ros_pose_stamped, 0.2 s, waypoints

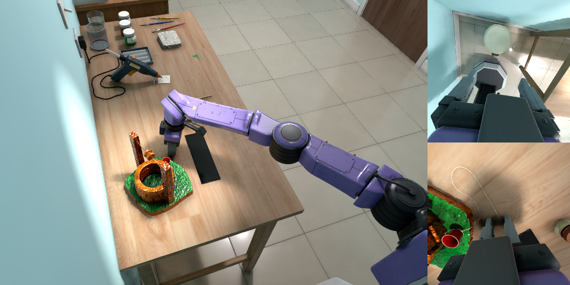R 487 -732 13, 9 -4 -99, -44 -90 0, 26. L 499 -54 192, 0 0 -100, 0 -100 0, 94. Camera 616 -86 881, -25 -57 -79, -94 33 5
right_pose: {position: {x: 0.4874, y: -0.7325, z: 0.0134}, orientation: {x: 0.973, y: -0.224, z: 0.049, w: 0.010}}
right_gripper: {position: 0.0260}
left_pose: {position: {x: 0.4992, y: -0.0536, z: 0.1921}, orientation: {x: 1.000, y: 0.000, z: 0.000, w: 0.000}}
left_gripper: {position: 0.0940}

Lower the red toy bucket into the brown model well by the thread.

right_pose: {position: {x: 0.4786, y: -0.7276, z: 0.0113}, orientation: {x: 0.976, y: -0.216, z: 0.019, w: 0.003}}
left_pose: {position: {x: 0.4989, y: -0.0543, z: 0.1923}, orientation: {x: 1.000, y: -0.001, z: 0.000, w: 0.000}}
